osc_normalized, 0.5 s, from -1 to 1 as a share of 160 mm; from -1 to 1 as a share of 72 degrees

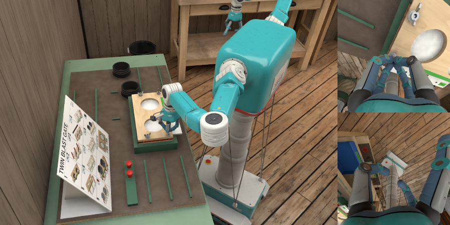R 288 -399 214, 0 0 -100, -99 11 0, 27, tips 0 -20 111, 96 0 108, 0 21 111, -95 0 110. L 192 454 122, 5 2 -100, 92 39 6, 5, tips 0 9 122, 9 0 122, 0 -9 122, -7 0 122. Base. Camera -357 1322 1135, 40 -63 -67, -84 -55 2

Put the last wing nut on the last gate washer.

[0.000, 0.000, 0.000, 0.000, 0.000, 0.000, 0.57, 0.000, 0.000, 0.000, 0.000, 0.000, 0.000, 0.000, 0.000, 0.000, 0.000, 0.000, 0.000, -0.002, 0.003, -0.022, 0.000, 0.000, 0.000, 1.00, 0.000, 0.000, 0.000, 0.000, 0.000, 0.000, 0.000, 0.000, 0.000, 0.000, 0.000, 0.000, 0.000, 0.000, 0.000]
